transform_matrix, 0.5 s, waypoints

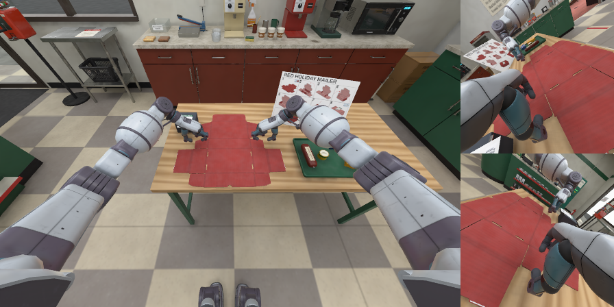R 765 -185 37, 0 9 -100, -1 100 9, 28, tips 24 24 133, 24 92 135, 8 54 93. L 756 190 36, 0 -11 -99, 0 99 -11, 29, tips 24 -24 133, 25 -92 135, 9 -55 93. Base. Head 0 52. Camera 137 0 714, 62 0 -79, 0 -100 0
right matrix: -1.000 -0.006 -0.001 0.765 -0.006 0.996 0.093 -0.185 0.000 0.093 -0.996 0.037; gripper: 0.028; thumb: 0.024 0.024 0.133; index: 0.024 0.092 0.135; middle: 0.008 0.054 0.093
left matrix: -1.000 -0.001 -0.004 0.756 -0.001 0.994 -0.105 0.190 0.004 -0.105 -0.994 0.036; gripper: 0.029; thumb: 0.024 -0.024 0.133; index: 0.025 -0.092 0.135; middle: 0.009 -0.055 0.093
base: 0.000 0.000 0.000
head: 0.001 0.908

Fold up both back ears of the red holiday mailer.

right matrix: -1.000 -0.006 -0.001 0.768 -0.006 0.996 0.093 -0.176 0.000 0.093 -0.996 0.013; gripper: 0.029; thumb: 0.024 0.024 0.134; index: 0.025 0.092 0.135
left matrix: -1.000 -0.002 -0.004 0.761 -0.001 0.994 -0.105 0.188 0.004 -0.105 -0.994 0.015; middle: 0.009 -0.054 0.093
